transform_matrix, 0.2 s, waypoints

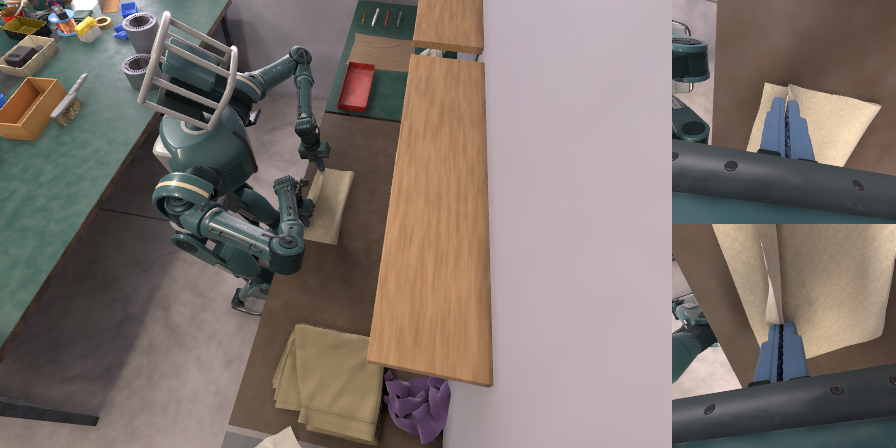R 316 -42 803, 24 0 -97, 97 -1 24, 2. L 322 224 805, 24 1 -97, 97 1 24, 2. Base. Camera 543 -713 1929, -9 52 -85, 99 17 0
right matrix: 0.010 0.970 0.243 0.316 1.000 -0.009 -0.005 -0.042 -0.003 0.243 -0.970 0.803; gripper: 0.002
left matrix: -0.009 0.970 0.242 0.322 1.000 0.007 0.008 0.224 0.006 0.242 -0.970 0.805; gripper: 0.002
base: 0.000 0.000 0.000

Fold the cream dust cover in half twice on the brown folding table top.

right matrix: 0.010 0.972 0.235 0.327 1.000 -0.010 -0.002 -0.043 0.000 0.235 -0.972 0.812; gripper: 0.004
left matrix: -0.009 0.971 0.239 0.334 1.000 0.009 0.000 0.224 -0.002 0.239 -0.971 0.814; gripper: 0.004
